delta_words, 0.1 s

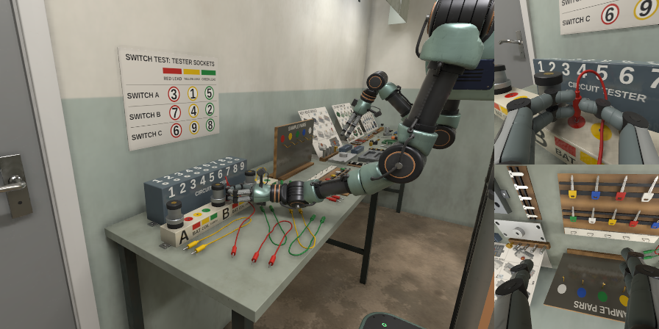R 467 197 1285, -25 89 37, -54 19 -82, 126, tips 0 -75 146, 12 74 147, -12 74 147. L -67 342 881, -99 1 16, 16 4 99, 4, tips 0 11 130, 12 -10 131, -12 -10 130. Base. Camera 420, 0 28 96, 100 -1 0

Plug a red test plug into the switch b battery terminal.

R left 1 L left 1 down 3 tipaway 0 close 4t500485490i500514492m500513493 B500500500
